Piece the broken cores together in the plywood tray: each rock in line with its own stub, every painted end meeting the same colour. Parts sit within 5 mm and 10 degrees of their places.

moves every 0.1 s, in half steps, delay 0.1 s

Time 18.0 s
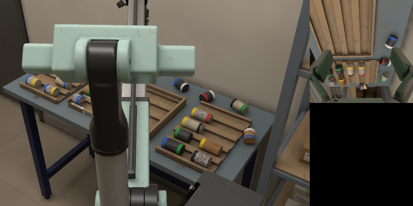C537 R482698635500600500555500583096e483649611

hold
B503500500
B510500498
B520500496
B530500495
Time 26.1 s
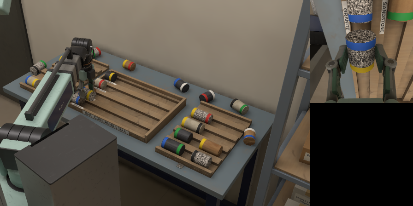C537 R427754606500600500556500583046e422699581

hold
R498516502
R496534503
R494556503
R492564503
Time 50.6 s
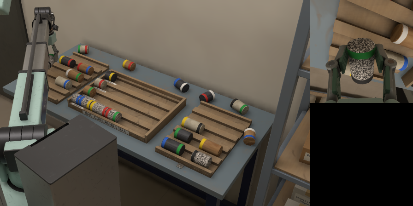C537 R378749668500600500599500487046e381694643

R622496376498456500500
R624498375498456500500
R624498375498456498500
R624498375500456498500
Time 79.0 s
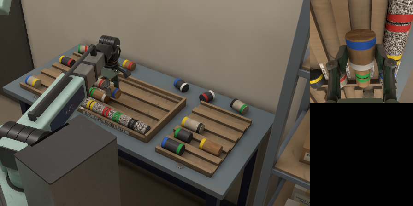C537 R454755611500600500444500417046e445700587

R496564503
R494558503
R494546503
R494526503
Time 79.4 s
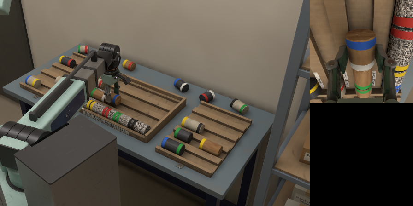C537 R453765611500600500444500417046e444709588

R496512503500500500513
hold
R500500500
hold
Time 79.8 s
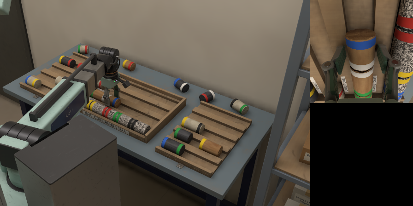C537 R453767612500600500444500417059e444710588

hold
hold
R500476500
R499452504
R489426522
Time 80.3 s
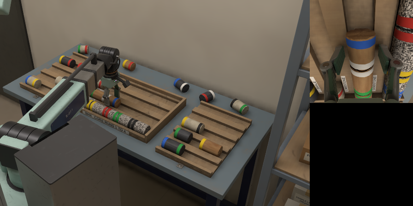C537 R453764612500600500444500417060e444707588

R474418546
R453432581
R435456612
R422480632
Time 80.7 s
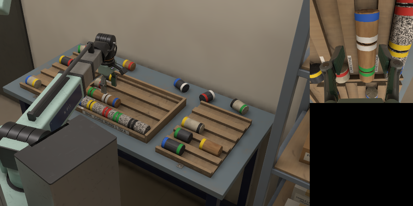C537 R447753622500600500444500417059e439698598

R415492643
R414498646
R414500648
R414502648
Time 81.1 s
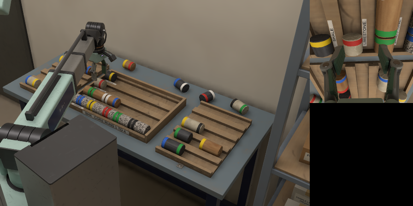C537 R433752646501600499444500417059e428697621

R414504648502502502500
R417514643
R422524634
R435528610
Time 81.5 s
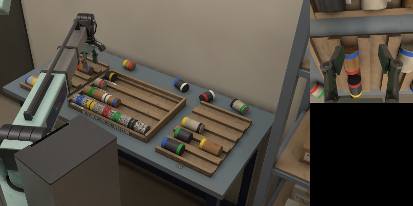C537 R419754669500600500443500418059e417698644

R451526582
R472516546500500500500
hold
hold
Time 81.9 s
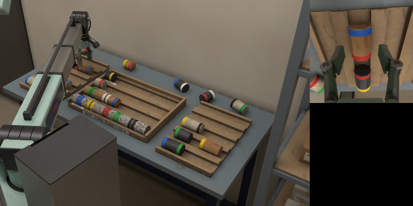C537 R413757680500600500443500418059e411701655

hold
hold
R500520500
R500542500500498500500
R500558500
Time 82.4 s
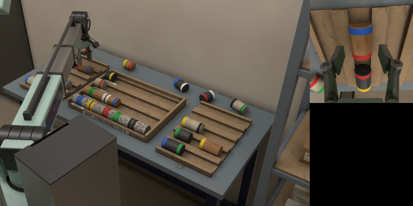C537 R413759680500600500443500418059e411703655

R500558500
R500540500
hold
hold
